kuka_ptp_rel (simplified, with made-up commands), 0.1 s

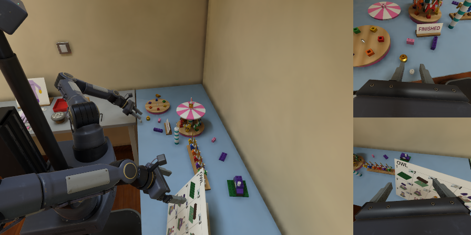R joints 102 19 109 138 95 -23 53, 412 -215 339, 68 18 -71, 25 -97 0, 110. L joints 117 69 62 89 -21 32 87, 292 592 62, 71 -16 -69, -22 -98 0, 40. Torso joints 575. Base. Camera 348 -665 987, 13 78 -61, 99 -17 -1

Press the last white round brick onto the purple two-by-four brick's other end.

L: PTP_REL {A1 -0.07, A2 -0.03, A3 0.01, A4 -0.10, A5 0.03, A6 0.06, A7 0.03}
